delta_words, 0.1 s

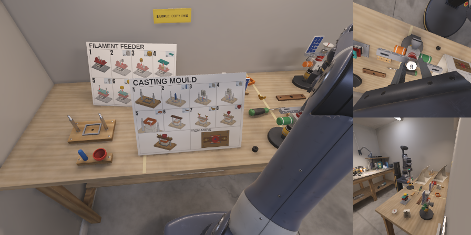R 453 404 437, 0 100 1, -75 1 -66, 35. Base. Head -5 47. Camera 1510, 0 73 68, 100 0 0

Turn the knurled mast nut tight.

R right 0 tipnear 1 ccw 27 E500500
